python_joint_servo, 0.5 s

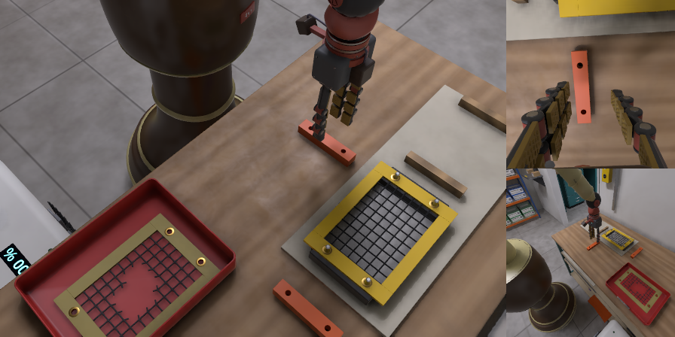R joints 26 15 47 81 0 36 -14, 539 -253 896, 1 -1 -100, -21 -98 1, 50. Torso joints 262. Base. Camera 720 -803 1580, -29 47 -83, 85 53 0
arm.servo_j([0.461, 0.263, 0.813, 1.411, -0.002, 0.635, -0.247])
arm.gripper.move(0.050)
torso.move(0.262)
base.move(0.000, 0.000, 0.000)

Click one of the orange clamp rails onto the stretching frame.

arm.servo_j([0.441, 0.261, 0.880, 1.394, 0.005, 0.598, -0.248])
